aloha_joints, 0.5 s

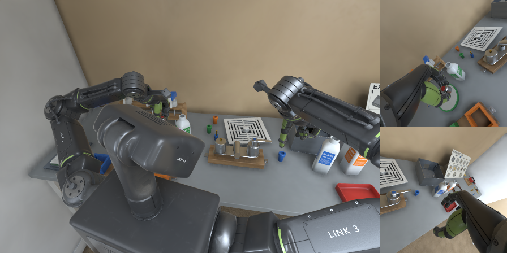R joints -5 135 35 119 105 -85 89, 380 -293 289, 0 0 -100, 75 -66 0, 63, tips 15 8 124, 24 85 126, 7 86 125, -10 40 66, -22 39 60. L joints 117 52 -79 123 87 -95 70, 407 176 252, 0 -1 -100, -100 0 0, 18, tips 15 -28 124, 24 -60 126, 6 -61 125, -10 -43 56, -22 -41 51. Torso joints 275. Base. Camera -156 -188 716, 72 32 -61, 36 -93 -5
[2.049, 0.915, -1.384, 2.142, 1.517, -1.664, 1.220, 0.18, 0.015, -0.028, 0.124, 0.024, -0.060, 0.126, 0.006, -0.061, 0.125, -0.010, -0.043, 0.056, -0.022, -0.041, 0.051, -0.082, 2.363, 0.617, 2.084, 1.831, -1.487, 1.552, 0.65, 0.015, 0.008, 0.124, 0.024, 0.085, 0.126, 0.007, 0.086, 0.125, -0.010, 0.040, 0.066, -0.022, 0.039, 0.060, 0.275, 0.000, 0.000, 0.000]

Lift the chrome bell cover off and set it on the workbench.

[2.051, 0.926, -1.379, 2.142, 1.525, -1.671, 1.207, 0.03, 0.017, -0.047, 0.119, 0.022, -0.050, 0.122, 0.006, -0.053, 0.121, -0.011, -0.043, 0.056, -0.021, -0.041, 0.051, -0.082, 2.364, 0.616, 2.084, 1.830, -1.487, 1.552, 0.66, 0.015, 0.007, 0.124, 0.024, 0.086, 0.126, 0.007, 0.086, 0.125, -0.010, 0.040, 0.065, -0.021, 0.039, 0.059, 0.275, 0.000, 0.000, 0.000]
